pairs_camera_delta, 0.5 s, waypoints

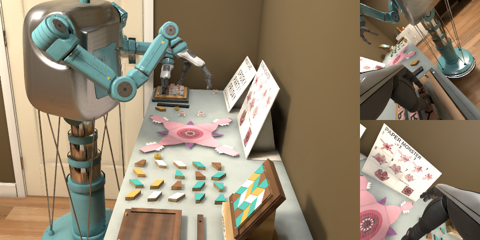R 56 -140 1598, -3 92 38, 95 14 -27, 96, tips 15 -12 123, 21 106 124, 4 106 125. L -84 -157 2195, -3 92 38, 1 -38 92, 17, tips 15 -24 124, 15 -69 125, 6 -43 73. Base. Camera 733, 3 -92 -38

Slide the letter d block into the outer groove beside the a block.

R: position x=+0 y=+1 z=-1 | L: position x=+21 y=-40 z=-6 rotation rx=-0.1 ry=-16.3 rz=-4.0 grip=+3 thumb thumb_x=+0 thumb_y=+1 thumb_z=+0 index index_x=+0 index_y=-2 index_z=+0 middle middle_x=+0 middle_y=+0 middle_z=+2 | base forward=+0 left=+0 turn_left=+0.0
